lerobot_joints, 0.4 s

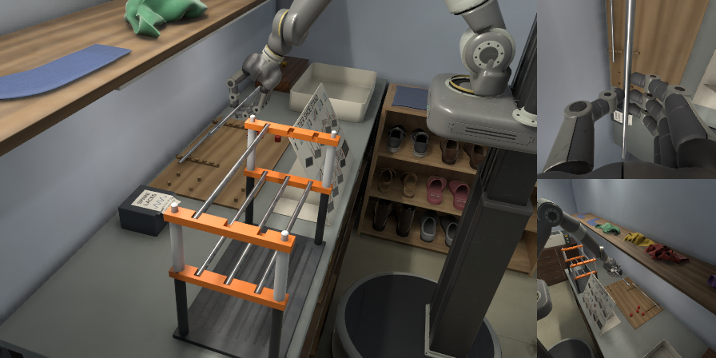R joints -1 32 11 113 124 -12 70, 687 89 267, 49 1 -87, -87 4 -49, 7, tips 0 -15 174, 30 14 177, 0 15 177, -30 15 177. Torso joints 913. Base. Camera 262 1267 820, 22 -81 -54, -95 -30 5
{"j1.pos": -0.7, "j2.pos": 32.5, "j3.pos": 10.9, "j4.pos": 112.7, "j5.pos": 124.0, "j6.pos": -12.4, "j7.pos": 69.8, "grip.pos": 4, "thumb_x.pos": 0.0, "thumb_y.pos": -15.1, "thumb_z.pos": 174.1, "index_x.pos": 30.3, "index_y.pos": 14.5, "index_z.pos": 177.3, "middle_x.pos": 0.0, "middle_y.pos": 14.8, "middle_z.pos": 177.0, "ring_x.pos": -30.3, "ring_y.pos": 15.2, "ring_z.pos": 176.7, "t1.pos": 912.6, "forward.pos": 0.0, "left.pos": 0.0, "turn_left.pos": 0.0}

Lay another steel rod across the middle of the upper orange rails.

{"j1.pos": -8.9, "j2.pos": 22.7, "j3.pos": 12.0, "j4.pos": 118.7, "j5.pos": 127.7, "j6.pos": -18.7, "j7.pos": 78.0, "grip.pos": 0, "thumb_x.pos": 0.0, "thumb_y.pos": -8.0, "thumb_z.pos": 171.2, "index_x.pos": 30.3, "index_y.pos": 10.7, "index_z.pos": 175.9, "middle_x.pos": 0.0, "middle_y.pos": 10.9, "middle_z.pos": 175.7, "ring_x.pos": -30.3, "ring_y.pos": 11.5, "ring_z.pos": 175.3, "t1.pos": 912.6, "forward.pos": -0.1, "left.pos": 0.0, "turn_left.pos": 0.0}
